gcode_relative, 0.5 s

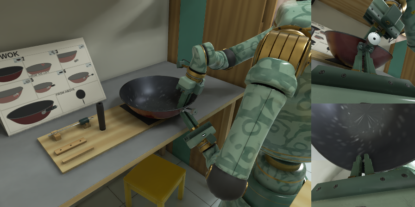R 375 144 87, 25 18 -95, -9 -97 -21, 9. L 356 150 60, 80 -21 56, -34 -93 15, 7. Base. Camera 24 830 537, 49 -71 -50, -82 -57 1

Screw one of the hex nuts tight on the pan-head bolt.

T1 G91 G1 X0.0 Y0.0 Z0.0 A0.0 B0.0 C0.0 S6.0
T2 G91 G1 X1.0 Y2.5 Z0.3 A19.5 B-7.3 C12.7 S17.2
